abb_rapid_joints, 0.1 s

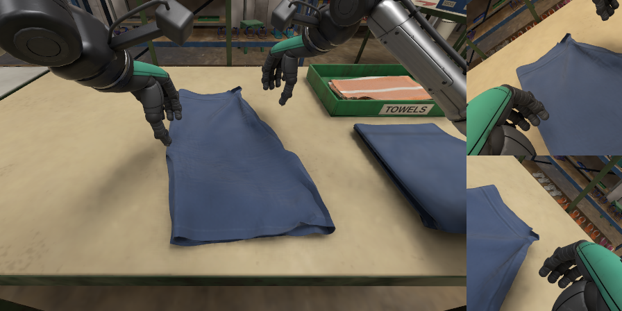R joints 92 33 -49 91 58 -81 24, 674 -97 89, 7 8 -99, 92 37 9, 51, tips 15 14 124, 21 80 125, 4 80 125, -13 80 122, -28 83 109. L joints 109 54 -69 124 66 -87 70, 539 114 91, 4 -13 -99, -100 0 -4, 56, tips 15 -11 124, 21 -82 125, 4 -82 125, -12 -83 122, -28 -85 109. Torso joints 97. Base. Head 0 24. Camera 241 0 302, 72 0 -69, 0 -100 0
T_ROB_R: MoveAbsJ [92.5,32.7,-48.9,90.6,58.3,-80.8,24.1], vmax, fine, tool0;
T_ROB_R: g_MoveTo 51.0;
T_ROB_R: Set_thumb [14.9,14.0,124.2];
T_ROB_R: Set_index [21.0,80.1,125.1];
T_ROB_R: Set_middle [4.2,79.9,125.4];
T_ROB_R: Set_ring [-12.7,80.3,122.0];
T_ROB_R: Set_little [-27.8,82.9,109.3];
T_ROB_L: MoveAbsJ [108.6,53.8,-69.1,124.0,66.0,-86.6,69.9], vmax, fine, tool0;
T_ROB_L: g_MoveTo 56.4;
T_ROB_L: Set_thumb [15.1,-11.0,124.0];
T_ROB_L: Set_index [20.9,-82.3,125.4];
T_ROB_L: Set_middle [4.2,-82.4,125.0];
T_ROB_L: Set_ring [-12.4,-83.0,121.6];
T_ROB_L: Set_little [-27.9,-85.4,109.1];
Set_torso [97.0];
Set_base [0.0,0.0,0.0];
Set_head [0.0,24.1];

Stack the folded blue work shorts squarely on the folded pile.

T_ROB_R: MoveAbsJ [89.4,35.7,-48.1,100.2,56.7,-84.2,33.9], vmax, fine, tool0;
T_ROB_R: g_MoveTo 54.5;
T_ROB_R: Set_thumb [14.9,12.0,124.2];
T_ROB_R: Set_index [21.0,82.1,125.1];
T_ROB_R: Set_middle [4.2,81.1,125.4];
T_ROB_R: Set_ring [-12.7,81.7,122.0];
T_ROB_R: Set_little [-27.8,84.9,109.3];
T_ROB_L: MoveAbsJ [107.0,54.3,-69.4,123.8,65.1,-84.3,69.5], vmax, fine, tool0;
T_ROB_L: g_MoveTo 57.1;
T_ROB_L: Set_thumb [15.1,-10.5,124.0];
T_ROB_L: Set_index [20.9,-82.5,125.4];
T_ROB_L: Set_middle [4.2,-82.6,125.0];
T_ROB_L: Set_ring [-12.4,-83.2,121.6];
T_ROB_L: Set_little [-27.8,-84.5,109.1];
Set_base [0.1,0.2,0.0];
